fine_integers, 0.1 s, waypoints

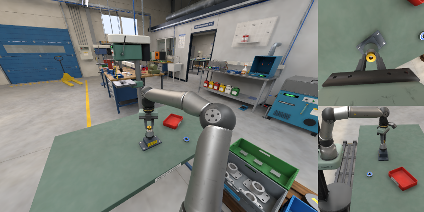R 520 -137 138, 0 0 -100, -51 -86 0, 27. Camera 11 102 568, 76 -46 -45, -52 -85 0
51962,-13690,13831,30272,-8357,60,2691

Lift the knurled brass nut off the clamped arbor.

52532,-13915,14631,30262,-8399,50,30
